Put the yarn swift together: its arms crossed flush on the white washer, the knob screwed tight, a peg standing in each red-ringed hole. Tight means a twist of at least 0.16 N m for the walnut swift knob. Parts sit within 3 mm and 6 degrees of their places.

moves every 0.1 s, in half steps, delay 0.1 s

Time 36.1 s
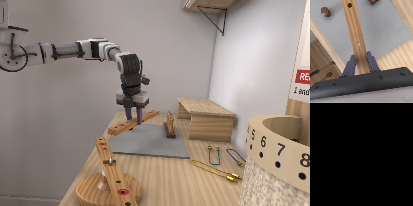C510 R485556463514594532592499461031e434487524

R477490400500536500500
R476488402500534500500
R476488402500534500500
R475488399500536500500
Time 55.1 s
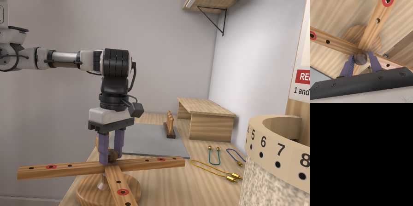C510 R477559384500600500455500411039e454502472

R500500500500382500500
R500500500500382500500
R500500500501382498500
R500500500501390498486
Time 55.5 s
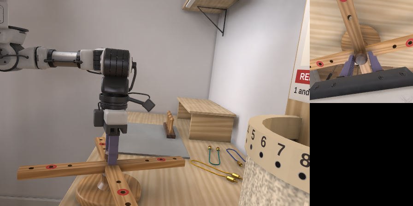C510 R477559385500600500542500409039e453500472

R500500500500430500500
hold
hold
hold
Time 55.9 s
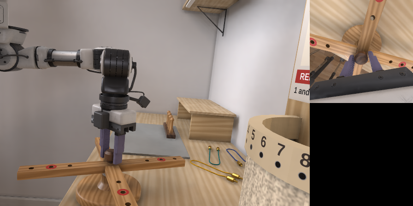C510 R477559385500600500575500434036e453499472

hold
hold
R500500500498500499492
hold
hold
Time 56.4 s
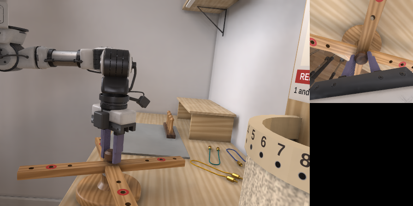C510 R477559385500600500575500434033e453499472

R501500498500550500500
R501500498500600500500e501508498
R501500498500616500500
R501500498500618500500
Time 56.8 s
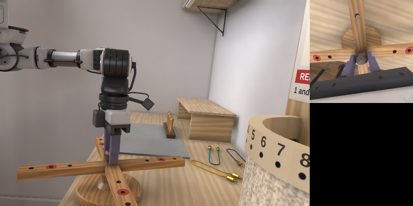C510 R477559385500600500536500407033e453500472

R501500498500618500500
R501500498502618501500
R501500496502620501500
R501500496502620501500e500510494
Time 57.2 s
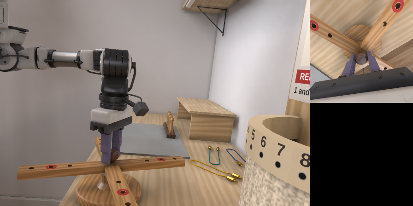C510 R477559385500600500451500413033e453501473

R501500496500620500500
R500500496500618500500
R500500496500618500500
R500500496499620502500
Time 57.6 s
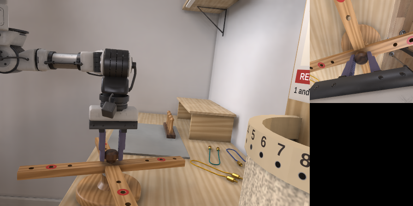C510 R477559385501600500401501484033e453502473

R498500495501620503500
R498500495501620503500
R498500495501620503500
R498500495501618503500
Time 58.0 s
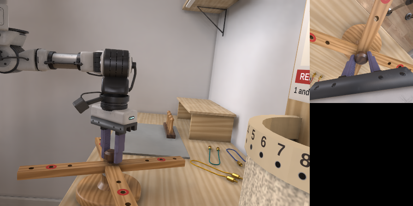C510 R477560385501600500426501568033e454502472

R496500494501618503500
R495500496501612503514
R495500496501570503507
R495500496501526503500
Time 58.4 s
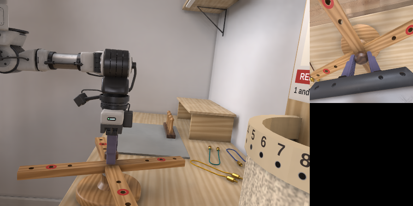C510 R478560385501600499499501600033e454503473

hold
hold
hold
R501498503500492500500
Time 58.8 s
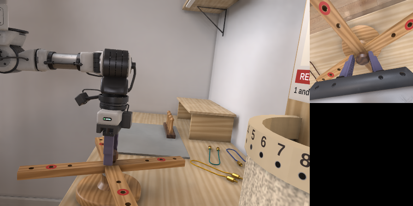C510 R477560384500600500504500600040e454503472

R500498500500450500500
R500500500500406500500
R500500500500386500500e501502498
R500500500500382500500
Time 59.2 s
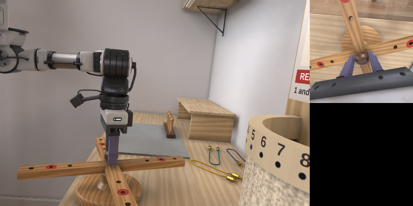C510 R477559385500600500458500591040e454502472

R500502500499380497500
R500502500501382498500
R500500500500382500500
R500500500498382499500
